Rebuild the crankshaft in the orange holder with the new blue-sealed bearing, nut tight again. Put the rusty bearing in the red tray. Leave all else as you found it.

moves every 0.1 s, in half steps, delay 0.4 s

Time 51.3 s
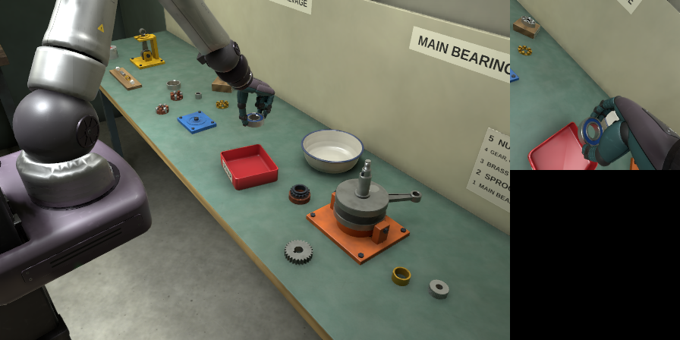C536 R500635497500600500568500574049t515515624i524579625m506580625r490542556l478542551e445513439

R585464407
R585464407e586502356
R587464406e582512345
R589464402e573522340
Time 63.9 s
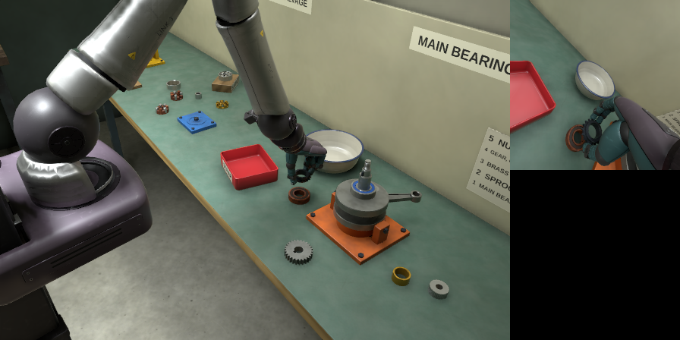C536 R528656461502600502568498573043t515518624i523576625m506576625r490541558l479539553e483523422

R561408447r499501499l500501499
R573422435e527532326
R582438425
R587462421
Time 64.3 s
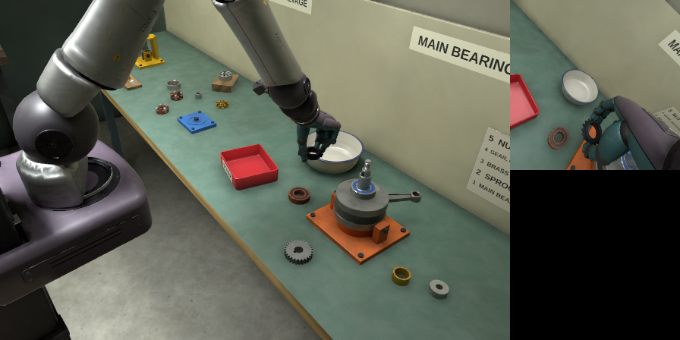C536 R533636456501600501568498574043t515518624i523576625m506576625r490542557l478541552e481511400

R586482423
R570498436
R552504452
R527504473
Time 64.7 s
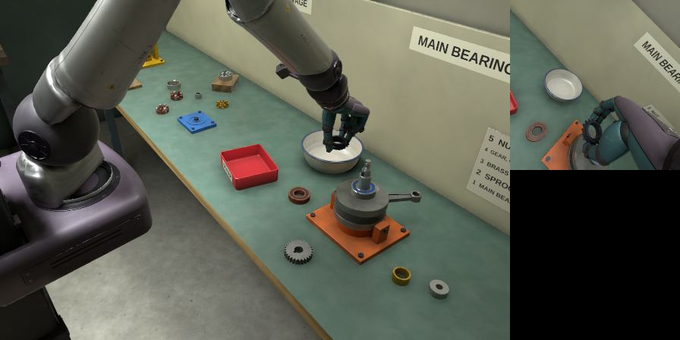C536 R547622444502600501568498574043t515518624i523576625m506575625r490543556l478542551e485514371

hold
R500498497
Rt500512499r500501500
hold
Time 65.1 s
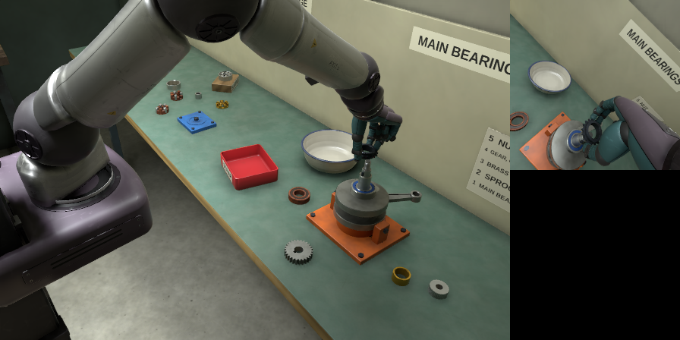C536 R559621434501600502568498574043t515518624i523576625m506575625r490543556l478542551e489524356

hold
hold
hold
R496498502
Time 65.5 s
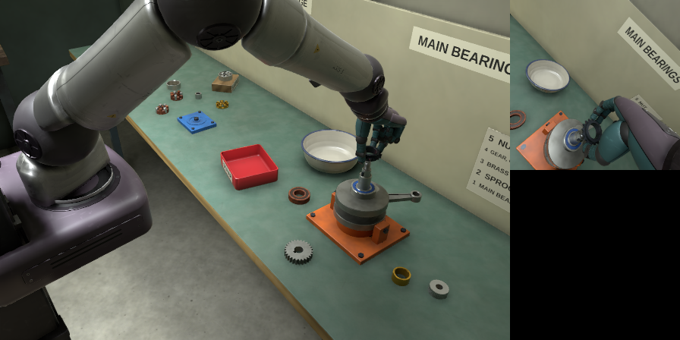C536 R560621433501600502568498574043t515518624i523575625m506575625r490543556l478542551e490525354

hold
R496498502
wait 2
R496506499
R496518499
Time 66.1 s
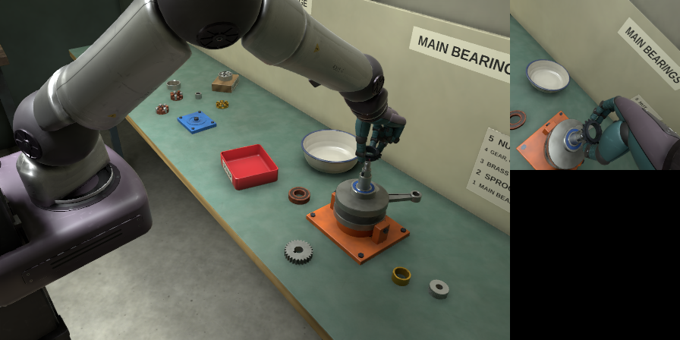C536 R559621433501600502568498574043t515518625i523575625m506576625r490543556l478542551e490525355

R496534499
R497544500
R498548499
R499544502
R500534500
R498526499t500509498i500496499m500496499
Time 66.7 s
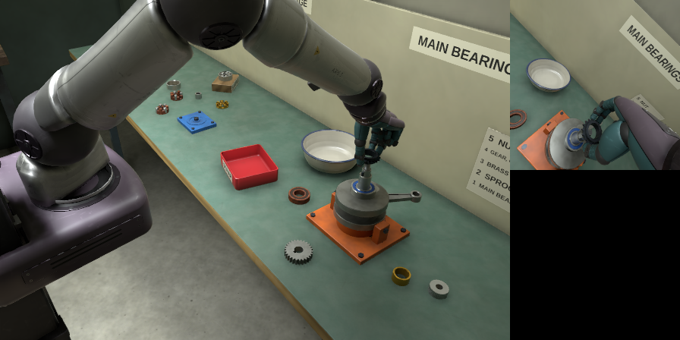C536 R559624433502600502568498574043t515518625i523575625m506576625r490543556l478542551e491526355

R497516500t500503500i500499500m500499500
R497508500t500499500i500501500m500501500
Rt500497500i500503500m500503500
Rt500496500i500504500m500504500
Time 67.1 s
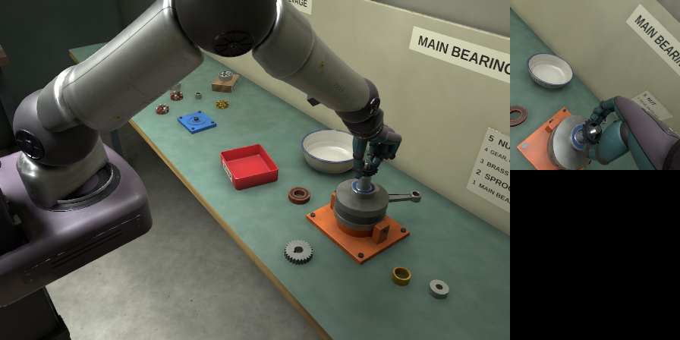C536 R559632433501600502568498574043t515518625i523575625m506576625r490543556l478542551e494529357

R498500499
Ri500501500r500499502l500499501
Rt501500500r500498506l501498505
Rr500499504l500499504
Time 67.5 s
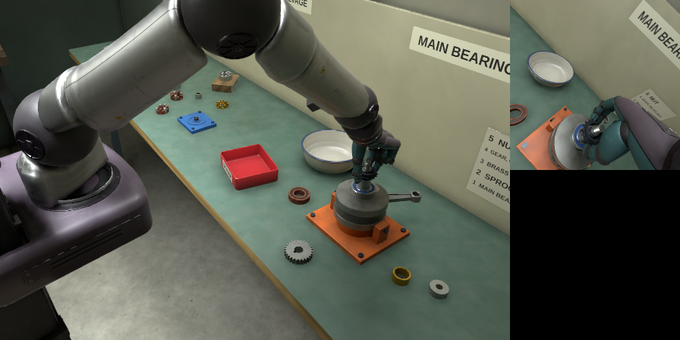C536 R559634434502600502568498574046t514516625i524577625m506577625r490543556l478542551e495529358

R497484500r500498506l501498504
R497462500r500499505l501499504e487492484
R498432499r500498503l501499504
R498408496r500500502
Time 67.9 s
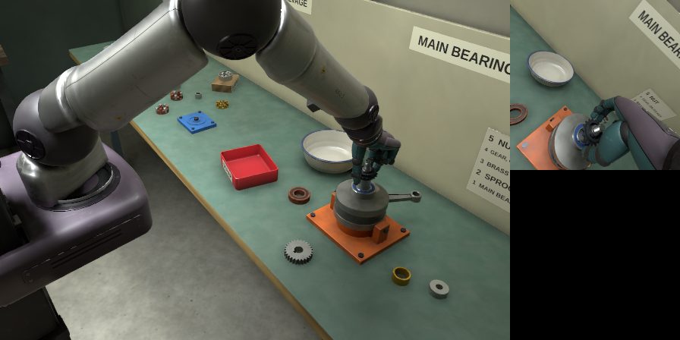C536 R559634433501600502568498574052t514513625i524580625m506580625r490542558l478541552e495529358

R504406483t500502500m500499500
R513426459t500506499i500497500m500497499
R525460428t500501500i500499501m500499500r500500501l500500501
R536492398t500505499i500497500m500497499r500500499l500501500
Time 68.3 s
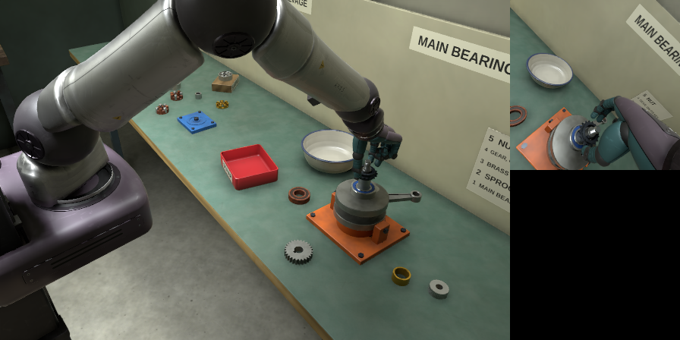C536 R560631434501600502568498573052t515513625i524580625m506580625r490540564l479539557e493528356

R541526386499500502500t500502500m500497500r500500501l500500501
R542554387t500504500m500498500r500500499l501500500e505574427
R535582402499500502500t500500501i500499500r500500501e513582439
R528602417t500503500i500498500m500499500r500500499l500500499e517588450
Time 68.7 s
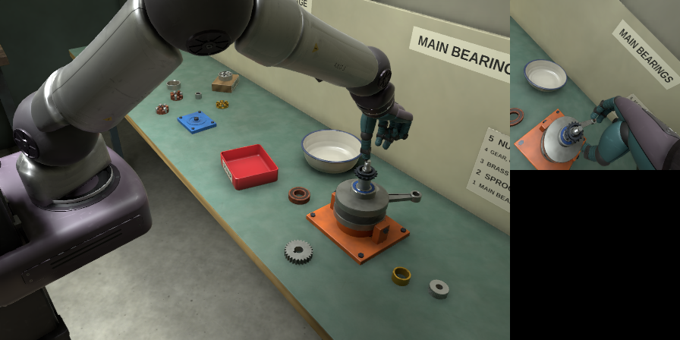C536 R562616428502600501568498573046t515517624i524578625m506578625r490540566l479539559e488526349

R524616429t500499500i500499500r500500501l500500501e522588464
R519624441497500500500l500500501e523590472
R516628449
R513630459
